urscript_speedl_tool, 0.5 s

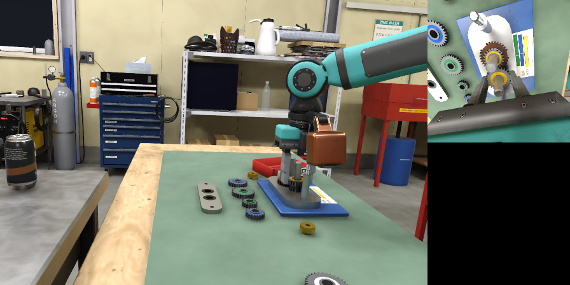R 204 227 724, -1 100 0, 99 1 12, 46. Camera 1098, 1 21 98, 100 -5 0

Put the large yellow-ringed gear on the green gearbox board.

speedl(in_tool([-0.028, -0.021, -0.169, 0.00, 0.00, 0.00]), a=5)
rq_move(171)
